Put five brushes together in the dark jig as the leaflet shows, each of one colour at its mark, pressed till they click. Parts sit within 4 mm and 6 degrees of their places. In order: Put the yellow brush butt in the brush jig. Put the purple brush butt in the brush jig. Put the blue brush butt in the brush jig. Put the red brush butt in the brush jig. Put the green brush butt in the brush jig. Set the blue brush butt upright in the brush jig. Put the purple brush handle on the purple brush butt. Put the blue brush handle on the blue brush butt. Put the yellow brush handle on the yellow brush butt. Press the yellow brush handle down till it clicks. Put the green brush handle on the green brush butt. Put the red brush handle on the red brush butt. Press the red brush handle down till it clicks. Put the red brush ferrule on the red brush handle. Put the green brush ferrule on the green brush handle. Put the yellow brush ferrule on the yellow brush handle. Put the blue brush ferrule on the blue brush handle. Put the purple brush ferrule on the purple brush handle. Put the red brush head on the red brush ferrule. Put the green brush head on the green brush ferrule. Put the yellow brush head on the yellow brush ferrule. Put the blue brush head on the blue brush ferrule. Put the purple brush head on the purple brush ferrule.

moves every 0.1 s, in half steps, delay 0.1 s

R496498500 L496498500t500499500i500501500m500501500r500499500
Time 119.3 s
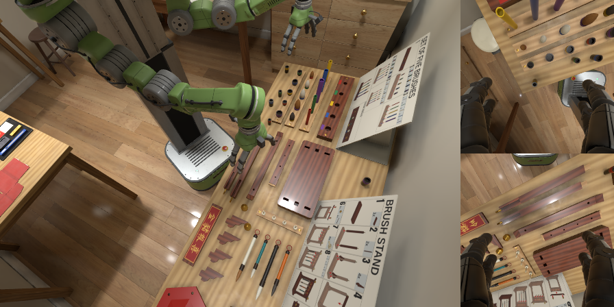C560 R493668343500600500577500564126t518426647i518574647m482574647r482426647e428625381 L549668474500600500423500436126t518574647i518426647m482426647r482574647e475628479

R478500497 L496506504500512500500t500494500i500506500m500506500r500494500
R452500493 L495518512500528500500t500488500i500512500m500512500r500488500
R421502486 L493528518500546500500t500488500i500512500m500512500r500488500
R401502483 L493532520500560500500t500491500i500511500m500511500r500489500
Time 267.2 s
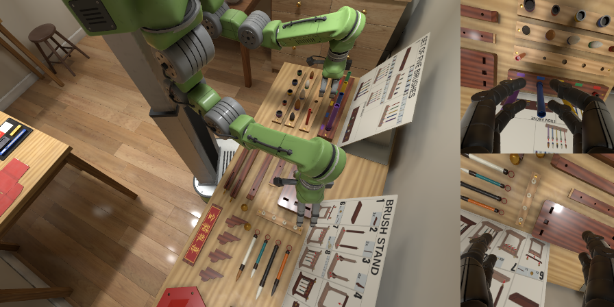C560 R528673304500600500508500600126t518426647i518574647m482574647r482426647e475634355 L564674406501600500531500595033t518525647i518476647m482476647r482524647e502630447

L456572468500496502500
L473578483
L486572495
L494556498
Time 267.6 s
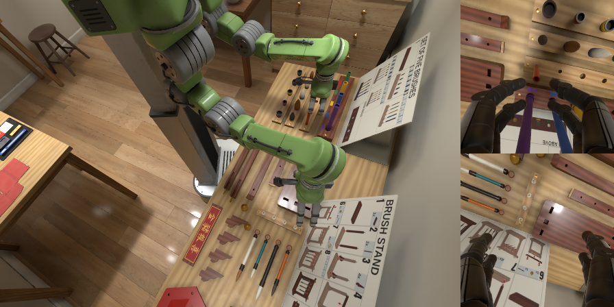C560 R528673304500600500508500600126t518426647i518574647m482574647r482426647e475634355 L556689399500600501529499596033t518525647i518476647m482476647r482524647e497638446

L498532502
L498510502
hold
hold
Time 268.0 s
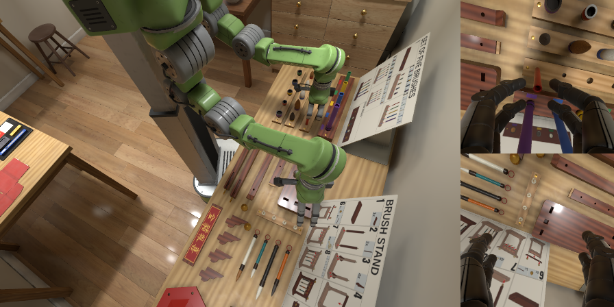C560 R528673304500600500508500600126t518426647i518574647m482574647r482426647e475634355 L556695399500600500529500596033t518525647i518476647m482476647r482524647e496641447

L498500502t500497500i500504500m500503500r500497500
Lt500491500i500509500m500509500r500491500
Lt500488500i500513500m500512500r500488500
Lt500496499i500503499m500503499r500497499
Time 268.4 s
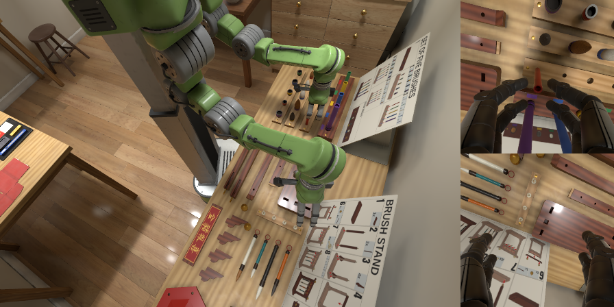C560 R528673304500600500508500600126t518426647i518574647m482574647r482426647e475634355 L556695399500600500529500596023t518519647i518481647m482480647r482520647e496641447

Lt500492497i500512495m500511496r500489496
Lt500498500i500503500m500503500r500497500
Lt500497501i500503501
Lt500503501i500496501m500501502r500499502
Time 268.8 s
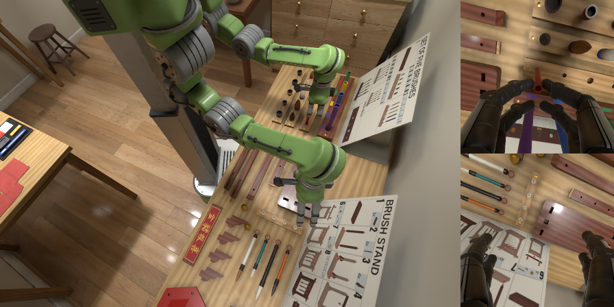C560 R528673304500600500508500600126t518426647i518574647m482574647r482426647e475634355 L556695399500600500529500596010t518513646i518488646m482488645r482512645e496641447

Lt500493496i500512494m500510495r500490495
Lt500484491i500524486m500523487r500477487
Lt500475488i500534481m500531481r500469481
L498496502t500479490i500528485m500523487r500477487
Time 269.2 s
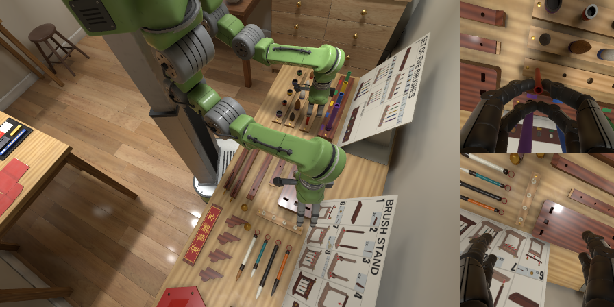C560 R528673304500600500508500600126t518426647i518574647m482574647r482426647e475634355 L556695399500600500529500596006t518512645i518490644m482495643r482505643e496641447

L498482502t500486495i500519492m500514494r500486494
L498466502t500491497i500514495m500508497r500492497
L502442504i500515494
L509424510t500490496i500515494
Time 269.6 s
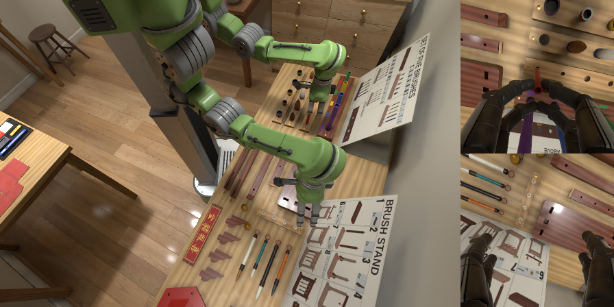C560 R528673304500600500508500600126t518426647i518574647m482574647r482426647e475634355 L556690399500600500529500596006t519511646i518489646m482494644r482506644e496640447

L519412521m500509496r500491496
L528410531500502500500t500488495i500516493m500511495r500489495
L538412540500504500500t500487494i500517492m500512494r500488494
L547418548500504500500t500486493i500519491m500513493r500487493
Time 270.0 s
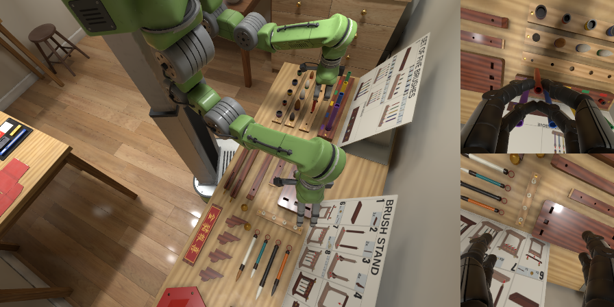C560 R528673304500600500508500600126t518426647i518574647m482574647r482426647e475634355 L561673403501600500530500595006t519512646i518490646m482494644r482506644e499631447

L553428555500504500500t500488495i500516493m500511495r500489495
L559436559502506500500t500493498i500510497m500504499r500496499
L564446563502508500500
Re502502500 L566456564500508500500t500493497e545454516
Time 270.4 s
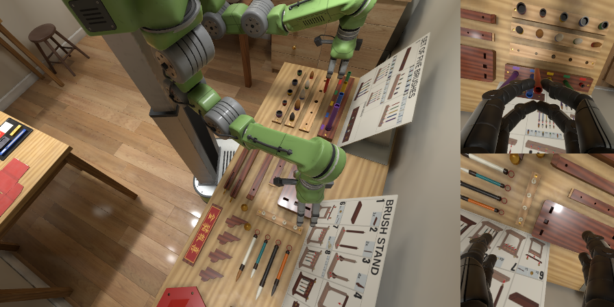C560 R528673304500600500508500600126t518426647i518574647m482574647r482426647e475634355 L573658415500600500534500594007t519512647i518489646m482494644r482506644e506621448

L568468568500510500500t500494497i500508497m500503499r500497499
L568476570500510498500t500495497i500507497m500502499r500499499
L570490574500510498500t500495498i500506497m500501499
L572502572500508498500i500507497
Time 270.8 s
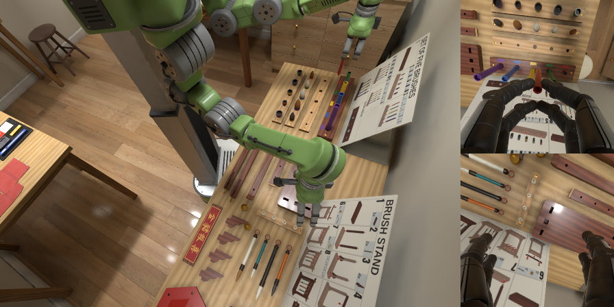C560 R528673304500600500508500600126t518426647i518574647m482574647r482426647e475634355 L587652428500600500540501592007t519512646i518489647m482494645r482507645e516613452

L568522568500508498500t500493497i500510496m500505498r500495498
L564540563500506498500t500489495i500516493m500510495r500490495
L553560555502504498500t500486494i500519491m500513494r500487494
L543574546502504496500t500487494
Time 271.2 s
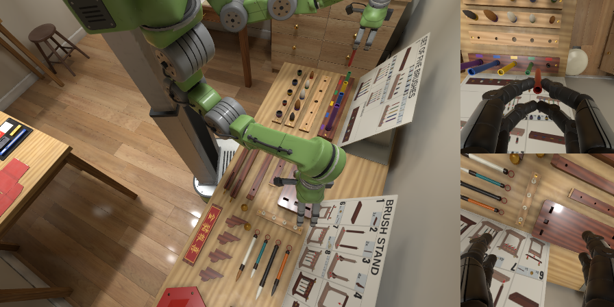C560 R528673304500600500508500600126t518426647i518574647m482574647r482426647e475634355 L601658442499600499545501589006t519511646i518489646m482494644r482506644e527614457

L528586533r500487494
L517588521r500488495
L509576510t500488495i500517492m500511495r500489495
L502556504
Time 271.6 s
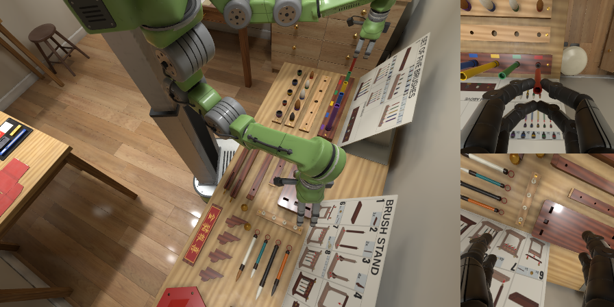C560 R528673304500600500508500600126t518426647i518574647m482574647r482426647e475634355 L607675448499600500546500589006t519511646i518490646m482494644r482506644e532622460

L498530500500500498500t500490496i500516493m500510496r500490496
L496512500t500492497i500512495m500507497r500494497
Lt500495498i500507497m500501499r500499499
Lt500497498i500505498m500499500r500501500
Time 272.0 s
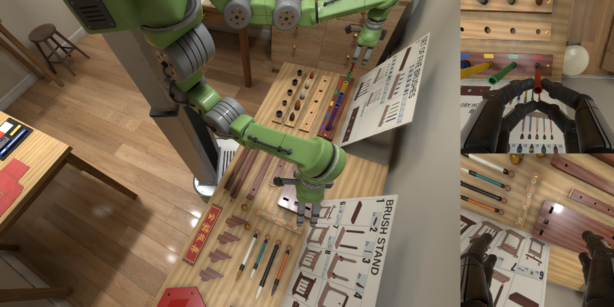C560 R528673304500600500508500600126t518426647i518574647m482574647r482426647e475634355 L608681448500600500546500589006t519511646i518489646m482494644r482506644e531625460

L498500500
L496512500
L494522502t500493498i501509497m500504499r500496499
L494524502500500502500t500491497i501513495m500508497r500492497
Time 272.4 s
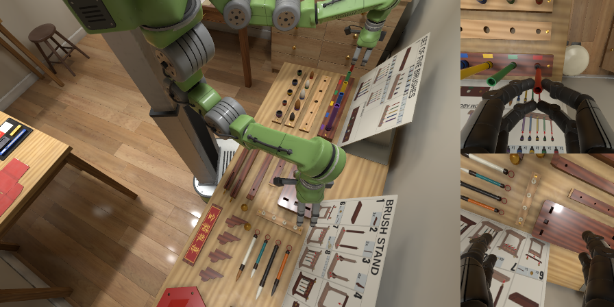C560 R528673304500600500508500600126t518426647i518574647m482574647r482426647e475634355 L607682448500600500546500589007t519512646i518489646m482493645r482507644e531626460

L496518502t500490496i501514494m500509496r500491496
L496512502t500491497i501513495m500507497r500493497
L496510502t500493497i501510496m500505498r500495498
Lt500494498i501509497m500503499r500497499
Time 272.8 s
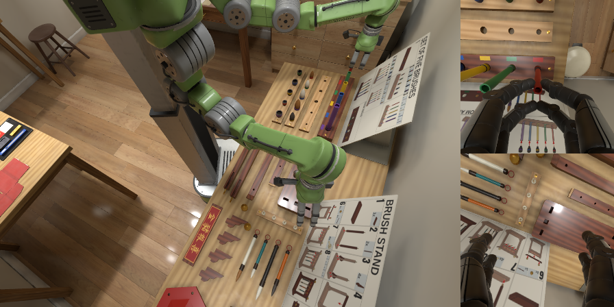C560 R528673304500600500508500600126t518426647i518574647m482574647r482426647e475634355 L607686448499600500546500589006t519511646i518489646m482494644r482506644e531628460

L498502500t500495498i501508497m500502499r500498499
Li501507498m500501500r500499500
Lt500496499i501506498m500501500r500499500
Li501505498m500501500r500500501
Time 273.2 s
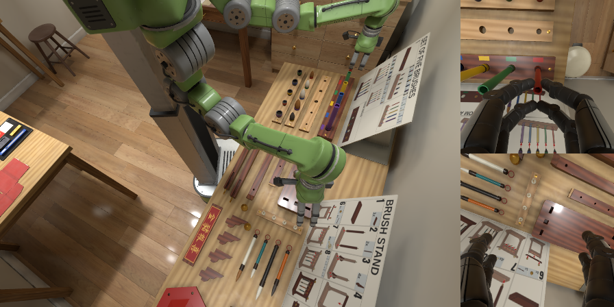C560 R528673304500600500508500600126t518426647i518574647m482574647r482426647e475634355 L607687448499600500546500589007t519512647i518489647m482493645r482507645e531628460

Li501506498
Li501507497r500498499
L498498502498500500500t499491496i501514494m500508496r500491496
L498500502t499485493i501522489m500516492r500484491
